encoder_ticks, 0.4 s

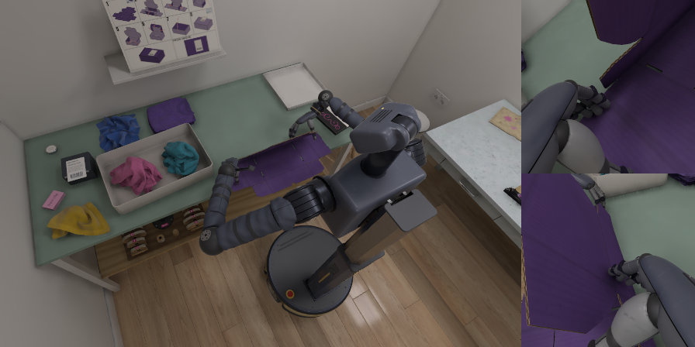R joints 40 28 -34 78 91 -91 -17, 482 -113 889, -60 25 -76, 47 88 -8, 96, tips 15 -12 123, 21 106 124, 4 106 125, -12 107 122, -28 104 102. L joints 18 62 -39 110 56 -44 19, 479 261 817, -3 -16 -99, -93 36 -3, 82, tips 16 4 124, 21 -95 126, 5 -92 124, -13 -96 122, -28 -96 106. Torso joints 704. Base. Camera -191 564 2001, 44 -29 -85, -47 -88 6
2508,2367,1657,2941,3080,1014,1857,96,15,-12,123,21,106,124,4,106,125,-12,107,122,-28,104,102,2255,2752,1599,3297,2684,1553,2261,82,16,4,124,21,-95,126,5,-92,124,-13,-96,122,-28,-96,106,704,0,0,2048

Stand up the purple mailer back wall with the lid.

2521,2375,1599,3026,2988,1016,1813,96,15,-12,123,22,105,125,4,107,125,-13,107,122,-28,104,102,2240,2744,1591,3276,2683,1582,2247,81,15,1,124,20,-94,126,4,-95,125,-13,-97,122,-28,-97,106,703,0,0,2048
